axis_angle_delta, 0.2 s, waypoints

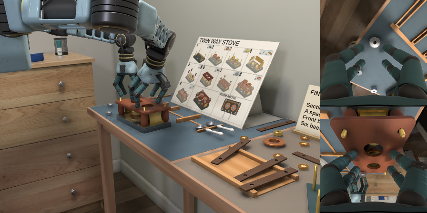R 439 -169 911, -2 46 -89, -100 -4 0, 60, tips 18 -38 131, 19 38 131, -19 37 131, -19 -38 131. L 516 122 864, 0 0 -100, 63 -78 0, 35, tips 18 25 131, 19 -25 131, -19 -26 131, -19 26 131. Base. Camera -62 -1103 1179, 49 83 -27, 85 -52 -3

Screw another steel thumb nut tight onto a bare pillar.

right position: -0.1 0.3 -1.7; rotation: 0.96 0.15 0.21 1.1; gripper: 4.5; thumb: 0.1 0.1 0.1; index: 0.0 -0.4 0.1; middle: 0.0 0.0 0.0; ring: 0.0 0.0 0.0
left position: 0.3 -0.2 -1.7; rotation: 0.11 0.98 -0.18 0.2; gripper: 3.5; thumb: 0.0 0.0 0.0; index: 0.0 0.0 0.0; middle: 0.0 0.0 0.0; ring: 0.0 0.0 0.1
base: 0.0 0.0 0.0
